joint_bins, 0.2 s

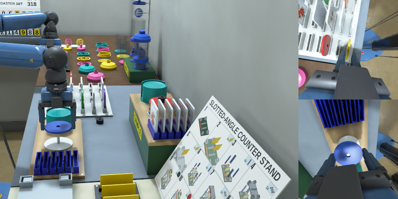R joints 24 1 91 0 -92 65, 412 -363 76, 0 0 -100, -100 -1 0, 87. L joints 18 -9 101 29 -101 -104, 365 196 107, 0 -50 -87, -100 0 0, 22. Torso joints 833. Base. Camera 463 -1539 630, 19 91 -37, 98 -19 5

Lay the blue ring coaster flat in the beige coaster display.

128 129 115 128 140 128 209 129 129 115 127 138 122 58 128 128 128 128
